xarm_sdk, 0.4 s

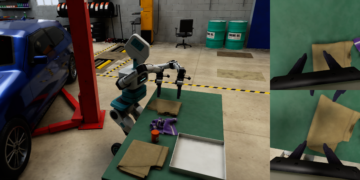R 332 1 90, 3 -11 -99, 34 -93 12, 74. L 518 65 90, 2 -12 -99, 25 -96 12, 74. Base. Camera 1153 -1692 1022, -50 76 -42, 84 54 -3
right.set_servo_cartesian([331.9, 1.1, 90.1, 173.3, 0.5, 20.0])
right.set_gripper_position(493)
left.set_servo_cartesian([517.7, 65.1, 90.2, 173.1, 0.8, 14.6])
left.set_gripper_position(489)
base.move(0.0, 0.0, 0.0)

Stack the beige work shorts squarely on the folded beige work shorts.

right.set_servo_cartesian([328.9, 11.5, 82.2, 173.2, 0.2, 13.1])
left.set_servo_cartesian([521.2, 51.0, 81.8, 173.0, 0.1, 13.2])
